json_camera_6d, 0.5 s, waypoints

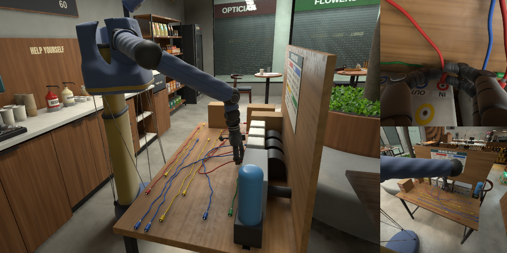R 259 188 1224, 19 94 27, 28 -32 91, 4, tips 0 -15 158, 15 10 161, -15 14 161. Base. Camera 637, -5 -94 -34
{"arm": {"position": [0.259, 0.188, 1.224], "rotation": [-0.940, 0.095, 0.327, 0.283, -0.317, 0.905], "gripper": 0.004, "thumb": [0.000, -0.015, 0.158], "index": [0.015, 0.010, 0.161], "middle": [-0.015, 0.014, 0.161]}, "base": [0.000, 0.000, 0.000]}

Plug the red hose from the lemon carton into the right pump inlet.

{"arm": {"position": [0.276, 0.187, 1.218], "rotation": [-0.940, 0.096, 0.327, 0.283, -0.317, 0.905], "gripper": 0.000, "thumb": [0.000, 0.003, 0.146], "index": [0.015, -0.006, 0.151], "middle": [-0.015, -0.003, 0.151]}, "base": [0.000, 0.000, 0.000]}
